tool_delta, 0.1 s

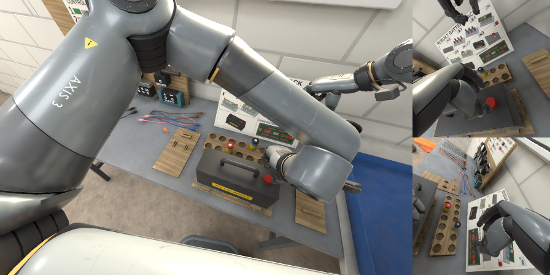R 317 321 356, 0 100 0, -67 0 74, 32, tips 16 22 123, 26 71 124, 6 71 124, -13 41 67. L 208 431 208, 0 100 -1, -10 -1 -99, 39, tips 17 -19 124, 26 -75 125, 6 -75 125, -13 -40 67. Base. Head 9 52. Camera 616, 0 78 62, 100 0 0

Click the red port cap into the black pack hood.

R500500500500500500501t500500500i500500500m500500500r500500499 L498505514500500500499t500500500i500501500m500500500r500500500 B500500500
